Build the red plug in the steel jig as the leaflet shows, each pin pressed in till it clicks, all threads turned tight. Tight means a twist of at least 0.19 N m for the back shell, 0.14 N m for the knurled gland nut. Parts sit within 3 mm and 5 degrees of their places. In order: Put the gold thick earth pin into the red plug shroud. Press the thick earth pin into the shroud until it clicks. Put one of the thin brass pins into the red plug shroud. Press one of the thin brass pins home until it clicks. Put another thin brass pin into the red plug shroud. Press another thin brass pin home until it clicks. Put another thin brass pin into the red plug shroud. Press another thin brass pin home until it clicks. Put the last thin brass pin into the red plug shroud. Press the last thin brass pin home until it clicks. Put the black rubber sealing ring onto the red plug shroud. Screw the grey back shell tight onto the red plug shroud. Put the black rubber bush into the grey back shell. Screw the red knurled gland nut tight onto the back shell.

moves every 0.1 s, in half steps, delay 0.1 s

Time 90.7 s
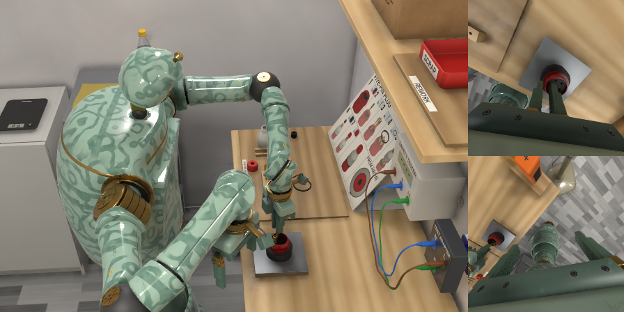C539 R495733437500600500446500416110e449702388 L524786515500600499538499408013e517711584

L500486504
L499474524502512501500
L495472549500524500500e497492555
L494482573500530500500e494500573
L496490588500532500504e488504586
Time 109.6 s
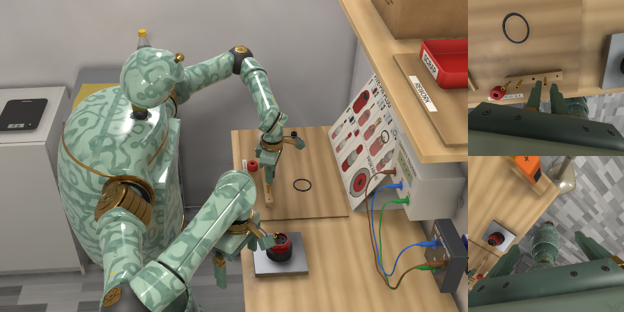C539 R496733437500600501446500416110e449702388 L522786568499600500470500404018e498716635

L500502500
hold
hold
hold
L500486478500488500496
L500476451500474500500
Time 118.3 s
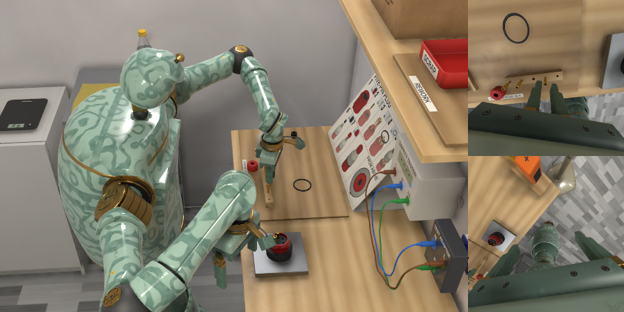C539 R496733437500600500446500416110e449702388 L522785568499600500470500405018e499715635

hold
hold
hold
L500488478500488500496e513498484
L500478451500474500500
L503478428500468500500
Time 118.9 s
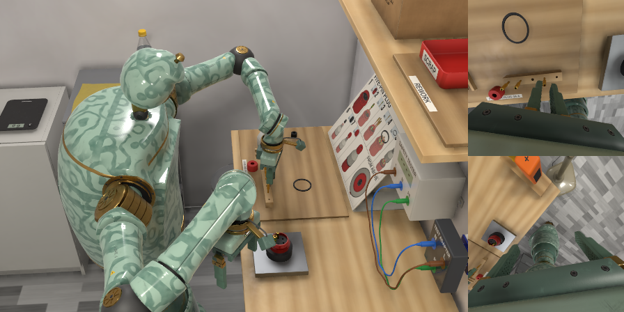C539 R496733437500600500446500416110e449702388 L522784565499600500476500403014e502715630

L503482414500468500500
L504486408500470500500
L503488407500470500500
L504490405498470499500
L504490405499470497500
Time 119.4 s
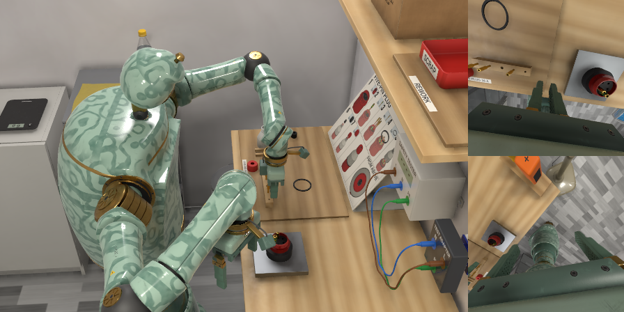C539 R496733437500600500446500416110e449702388 L523780541499600501506501400014e513709608

L504492408500470500500
L504496410500470500500
L503504420498468499500
L502512438498470499500
L501520467498482499500
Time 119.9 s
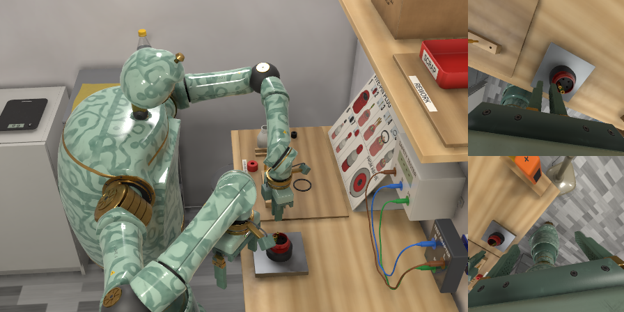C539 R496733437500600500446500416110e449702388 L524780517499600501534501406014e516707585

L500526491
L502526501
L499524502e503526499
L498522499
L497522501
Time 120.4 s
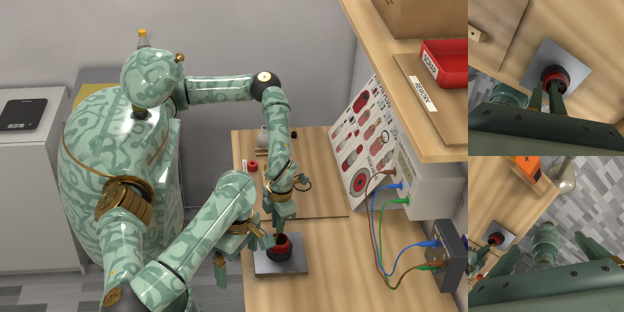C539 R495733437500600500446500416110e449702388 L525786515500600500539500408013e517711584

hold
hold
hold
hold
L499504502
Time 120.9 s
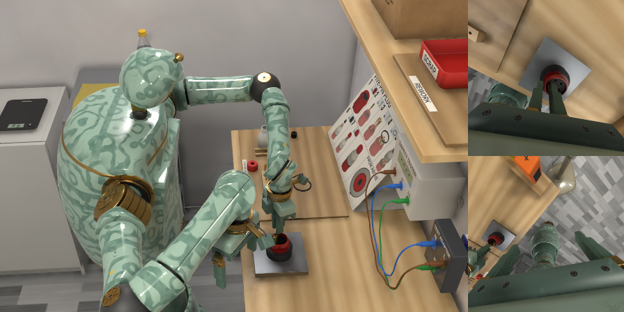C539 R495733437500600500446500416110e449702388 L525786515501600499539499408013e517711584

L497486505504502502500
L497474523502514501500
L497472550500526500500
L496482574500530500500
L496490588500530500504
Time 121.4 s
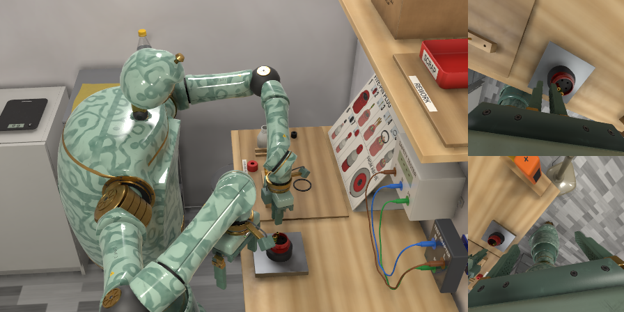C539 R495733437500600501446500416110e449702388 L524781524500600500524500403014e516709594

L496494592500530500500
L495496594500532500500
L494498596502532501500
L494500596502530501500
L495502594502530501500
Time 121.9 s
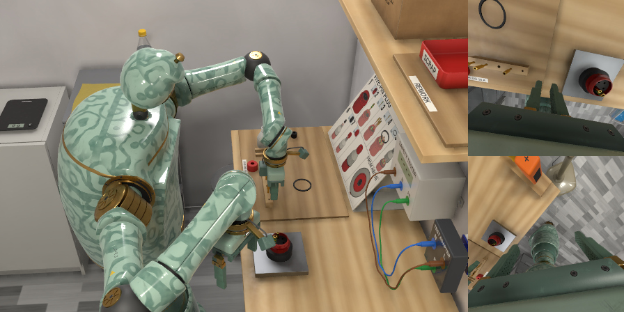C539 R496733437500600501446500416110e449702388 L523780549500600499496499400018e509710619

L496506590500532500500
L497512580500532500500
L495518563502528501500
L498520535503518499500
L499518511
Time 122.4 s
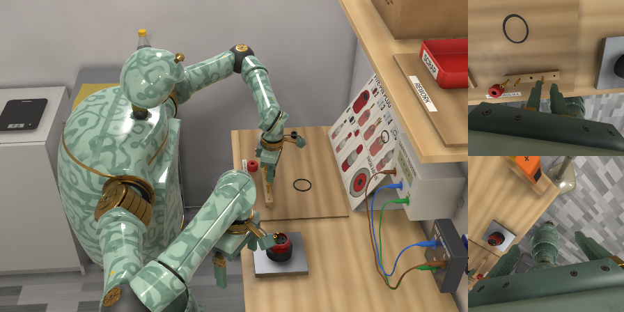C539 R495733437500600500446500416110e449702388 L522784568500600500471500404018e499715634

L500512500
hold
hold
hold
L500490478500486500496
L500478451500474500500
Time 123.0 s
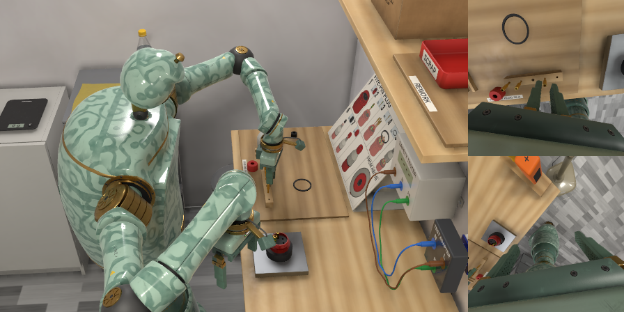C539 R496733437500600500446500416110e449702388 L522785567500600500472500404018e500715633

L503476428500470500500
L503482414500470500500
L504486408500468500500
L503488407499468502500e539490415
L503490407500470500500
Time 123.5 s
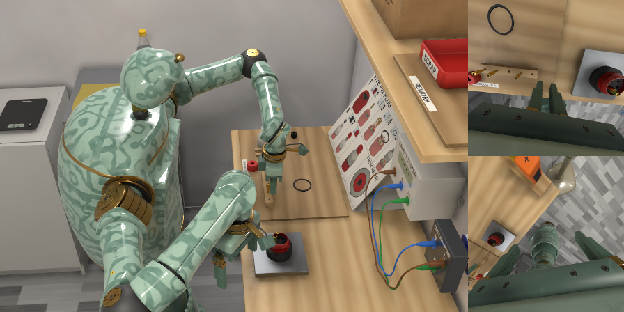C539 R496733437500600500446500416110e449702388 L523781546500600501500501400014e511710613

L504492405498470499500
L504492405498470499500
L504496410498470499500
L503504423500470500500
L502512438498470499500
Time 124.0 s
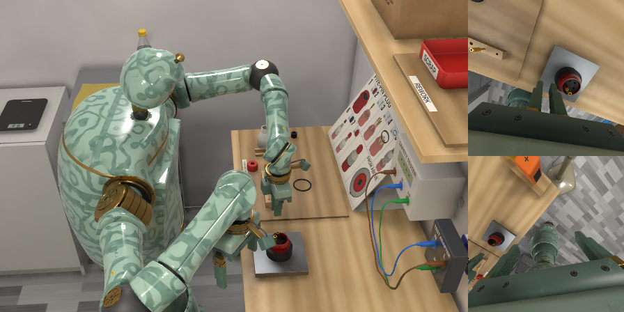C539 R496733437500600500446500416110e449702388 L524779521500600501528501404014e516707588

L502520465498482499500
L500526491
L499526502
L499524502
L500522500
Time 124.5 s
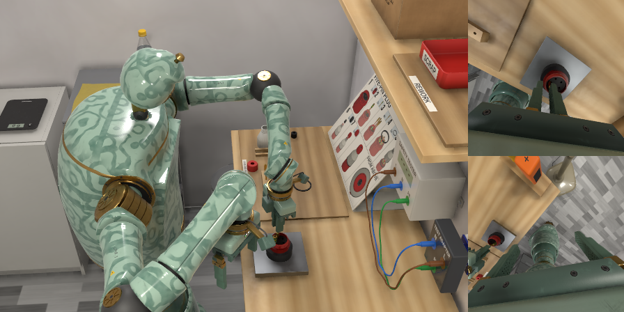C539 R496733437500600500446500416110e449702388 L524785515500600500539500408014e517710583

L499522502
hold
L499524502
hold
hold
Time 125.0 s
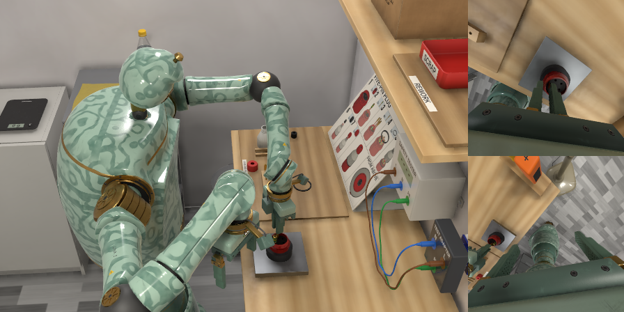C539 R495733437500600500446500416110e449702388 L525786515500600499539499408013e517711584

L499504502
L498486504504502502500
L497476523502512501500
L495472549500524500500
L496480574500530500500
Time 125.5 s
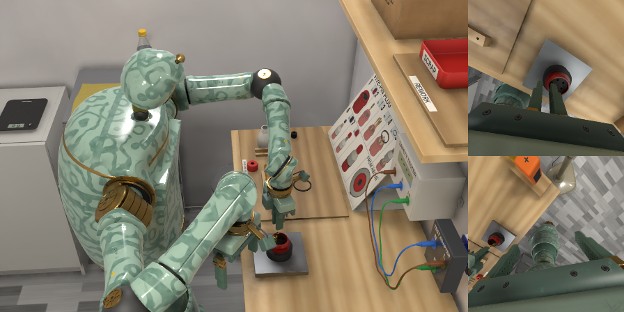C539 R495733437500600501446500416110e449702388 L524782520500600500530500405014e516708589

L496490588500532500504e488508590
L495496594500532500500
L495498594500532500500
L494498596502530501500
L494498596502530501500
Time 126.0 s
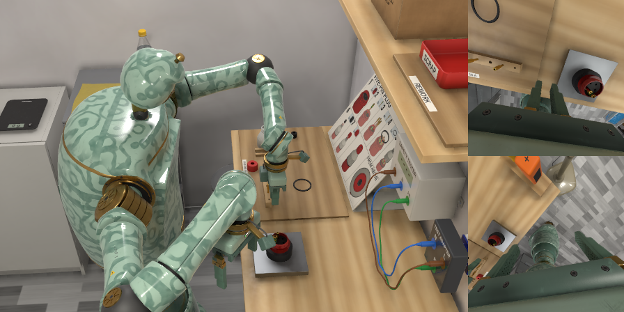C539 R495733437500600501446500416110e449702388 L523780544500600499501499400018e511710614

L495502594500532500500
L496506592500532500500
L495512580502530501500
L496516561502528501500
L499520533503518499500
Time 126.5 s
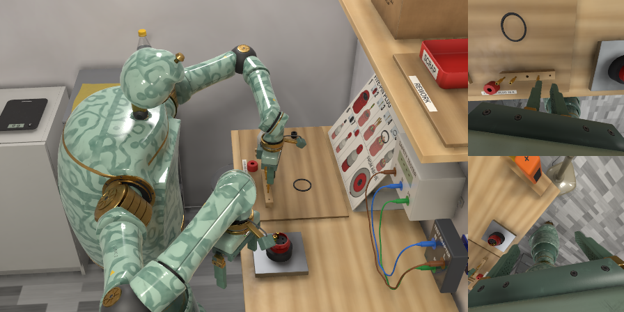C539 R495733437500600501446500416110e449702388 L522783566500600499473499404018e499714634

L499518511
L499512502
L500506500
hold
hold
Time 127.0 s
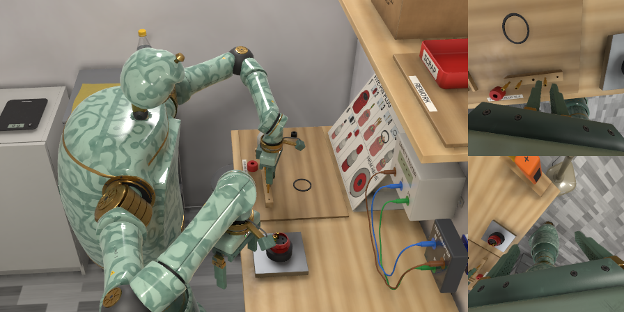C539 R496733437500600500446500416110e449702388 L522786568500600500471500404018e499716634

hold
L499488475500488500496
L500478451500474500500
L503478428500470500500
L503482414500468500500
L504486408500468500500
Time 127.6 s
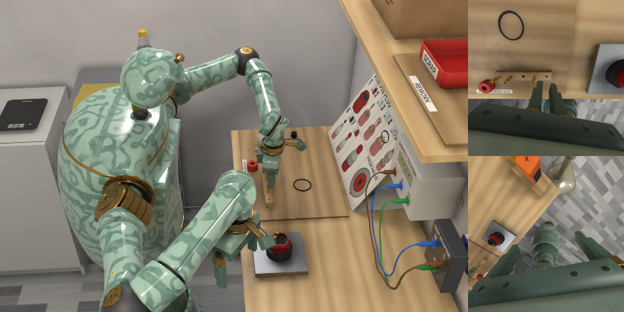C539 R496733437500600500446500416110e449702388 L523782556500600501488501401014e507712622

L504488408500470500500
L503490407498470499500
L503490407498470499500
L503492407498470499500
L504496408498470499500
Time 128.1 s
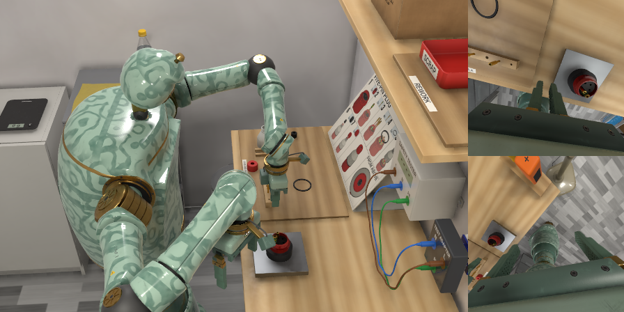C539 R496733437500600500446500416110e449702388 L524779531500600501517501401014e515707597

L505504420498470499500e510504424
L502512438500470500500
L501520467498482499500
L501526489498494499500
L499526502
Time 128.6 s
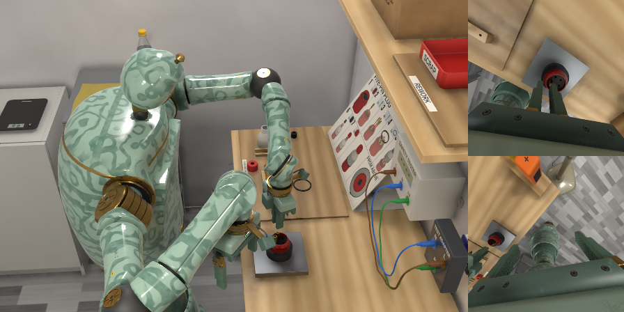C539 R496733437500600500446500416110e449702388 L524782515500600501539500408014e517709584

L499524502
L500522500
L499522502
L499524502
hold
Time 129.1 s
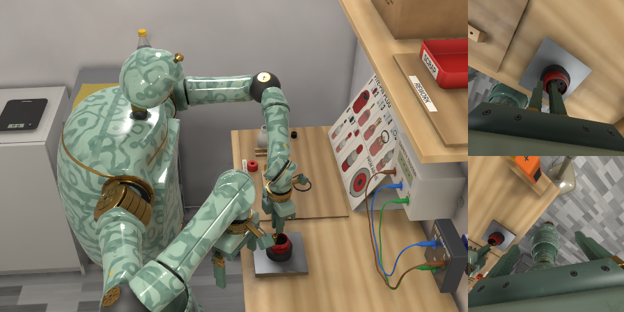C539 R495733437500600500446500416110e449702388 L524786515501600499539499408014e517711584

hold
hold
L499504502
L499486506504502502500
L499474524502514501500
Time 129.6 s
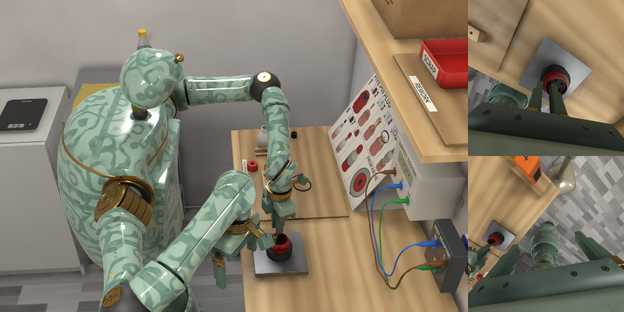C539 R496733437500600500446500416110e449703388 L525785515500600500538500408014e517710584

L495472549500526500500
L494482573500530500500
L496490588500530500504
L496494592500530500500
L496496597500532500500
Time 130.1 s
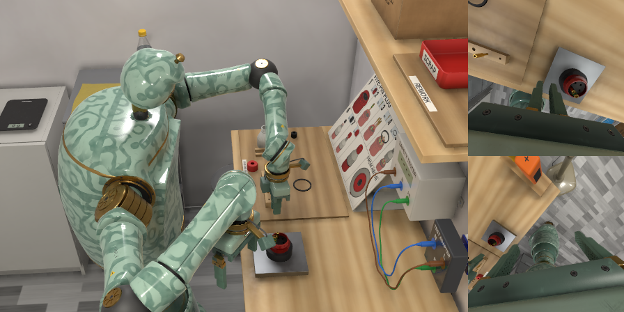C539 R496733437500600501446500416110e449703388 L524781534500600499513499401014e514708604

L494498596502532501500
L495500594502530501500e463518589
L495502594502530501500
L495506594502532501500
L496512579500532500500
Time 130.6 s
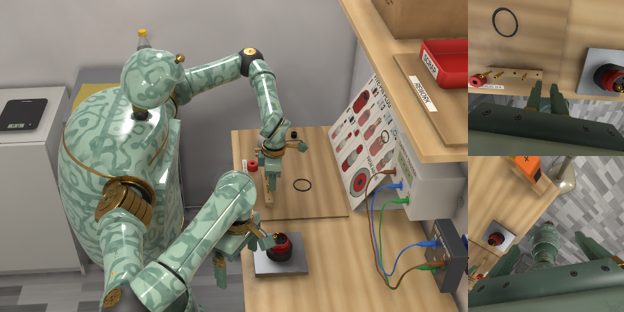C539 R496733437500600501446500416110e449703388 L522781559500600500484500401018e503712628

L498518562500528500500
L498520535502518501500
L499518511
L500512500
hold
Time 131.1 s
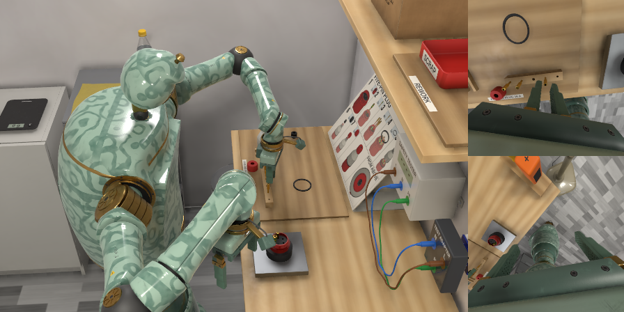C539 R496733437500600500446500416110e449703388 L522786568499600500470500405018e499716635

hold
hold
L498500499
L500498496500498500496
L500488478500486500500
L501478454500474500500
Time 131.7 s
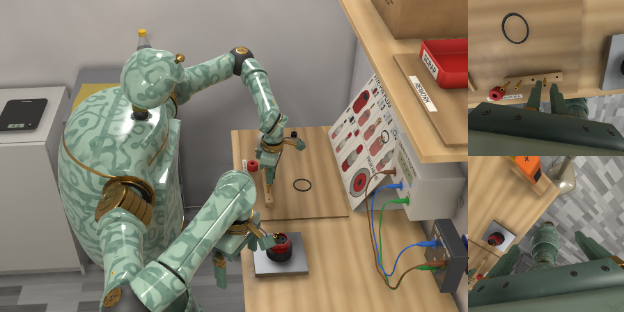C539 R496733437500600500446500416110e449703388 L522785566500600500475500403018e500716633

L502478429500470500500
L503482414500470500500
L503488407500470500500
L504490405498470499500
L503490407498470499500
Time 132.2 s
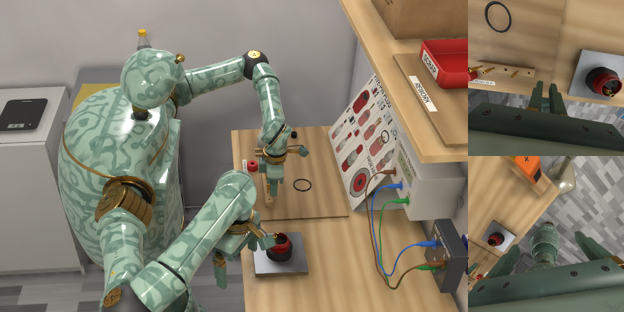C539 R496733437500600500446500416110e449703388 L523781543500600500503500400014e511710613

L503490407500468500500
L504492405500468500500
L504496408498470499500
L504504421498470499500
L502512438498472499500
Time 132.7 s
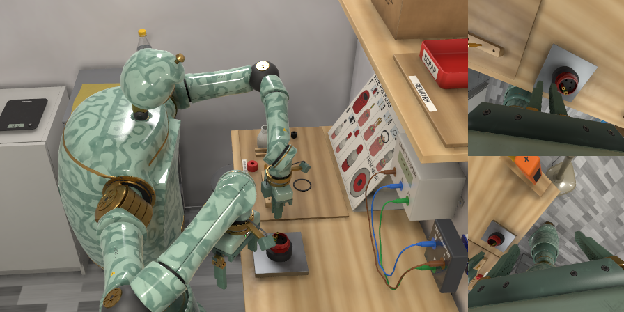C539 R496733437500600500446500416110e449703388 L524779519499600501532501405014e516706588

L501520467498482499500
L500526491
L500526500e502526501
L499524502
L500522500
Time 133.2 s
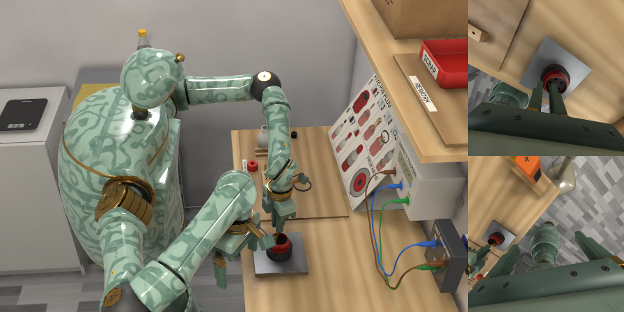C539 R496733437500600500446500416110e449702388 L524786515500600500539500408014e517711584

L499522502
hold
L499524502
hold
hold
L499504502
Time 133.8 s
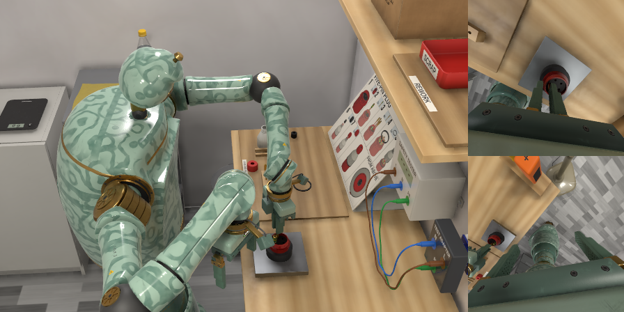C539 R495733437500600500446500416110e449702388 L525786515501600499539498408013e517711584

L499486506504502502500
L499474524502514501500
L495472549501526498500
L494482573500530500500
L496490588500530500504
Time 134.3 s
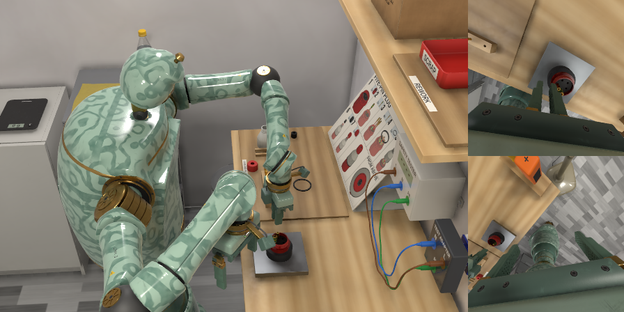C539 R495733437500600501446500416110e449702388 L524781524500600500524500403014e516708594

L496494595502530501500
L495496594502532501500
L495498594500532500500
L495500594500530500500
L494502596502530501500
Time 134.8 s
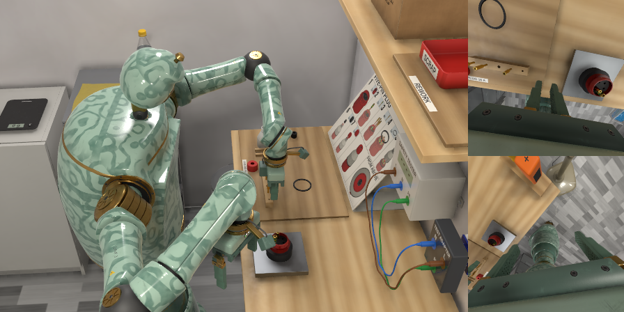C539 R496733437500600501446500416110e449702388 L523780549500600499496499400018e509710619

L495504594502532501500
L496512579500532500500
L496518561500528500500
L498520535502518501500
L498518513
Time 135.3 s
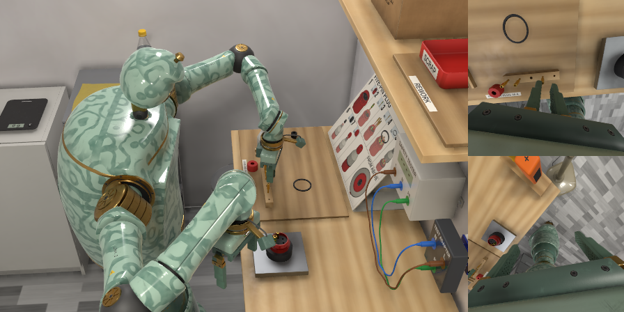C539 R495733437500600500446500416110e449702388 L522784568500600500471499404018e498715635

L502512501
L500506500
hold
hold
hold
L501488476500486500496
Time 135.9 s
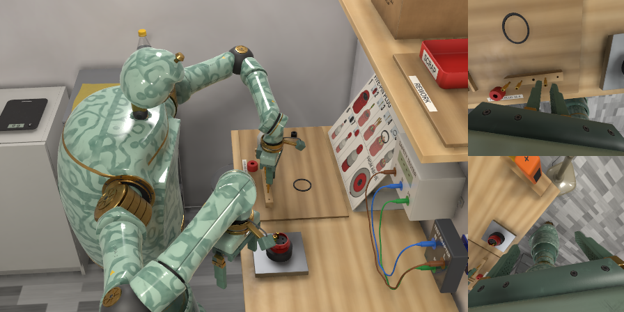C539 R496733437500600500446500416110e449702388 L522786568500600500470500404018e499716634

L501478449500474500500
L503476428501470498500e542484440
L503482414500470500500
L504486408500470500500
L504488405500468500500
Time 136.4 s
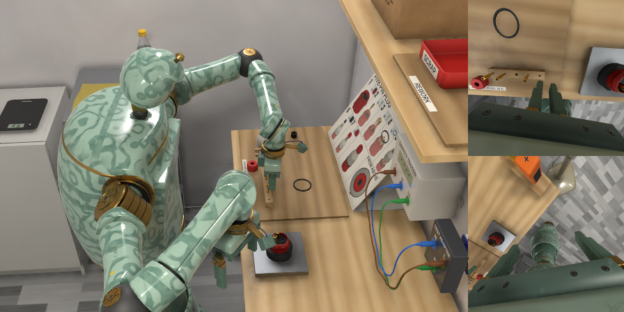C539 R496733437500600500446500416110e449702388 L523781551500600500494500400014e509711618

L503490407500468500500
L503492407498470499500
L504492408498470499500
L504496410498470499500
L503504420498470499500
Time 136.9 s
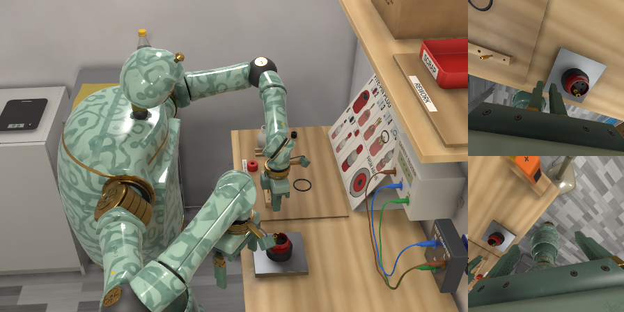C539 R496733437500600500446500416110e449702388 L524779526500600501523501403014e516707593

L502512438498472499500
L502520465500482500500
L501526489
L500526500
L499524502
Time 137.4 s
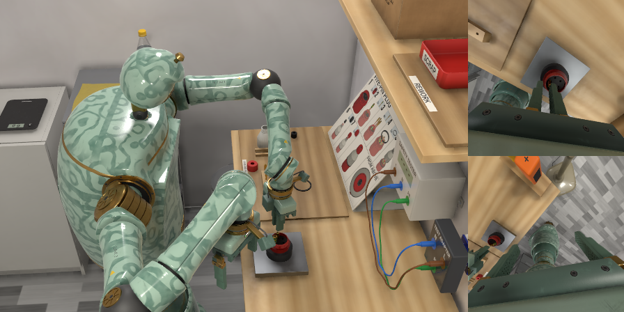C539 R496733437500600500446500416110e449702388 L524784515499600501539501408014e517709583

L499522502
L497522501
L497524501500500500500
hold
hold
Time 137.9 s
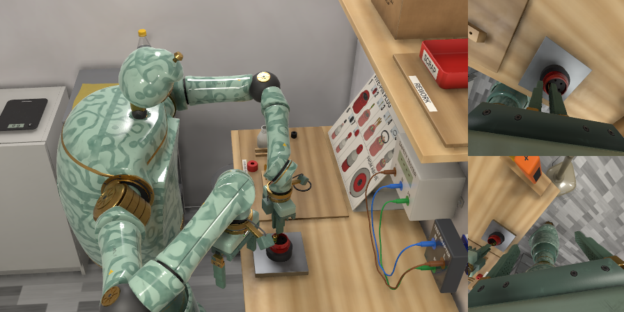C539 R495733437500600500446500416110e449702388 L525786515501600499539499408013e517710584

hold
L499504502
L497486505504502502500
L496474525502514501500
L497470550500524500500e497494555
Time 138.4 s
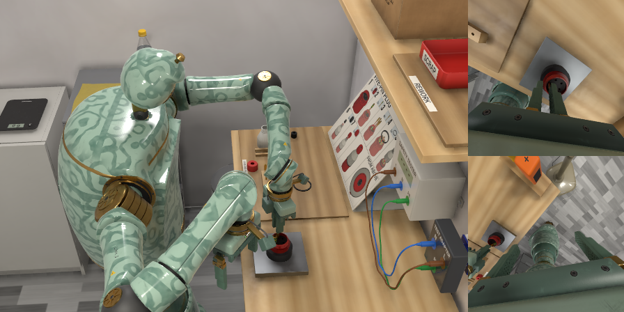C539 R496733437500600501446500416110e449702388 L524783517500600500535500406014e517708586

L496480574500530500500
L496492588500532500504
L495496594500532500500
L494498596502530501500
L494498596502530501500
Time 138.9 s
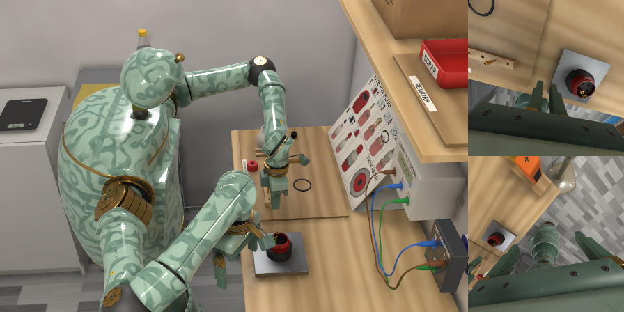C539 R496733437500600501446500416110e449702388 L523780539500600500507500400014e512709609

L495500594502532501500
L495502594500532500500
L495504594500530500500
L495512580502530501500
L496518561502528501500
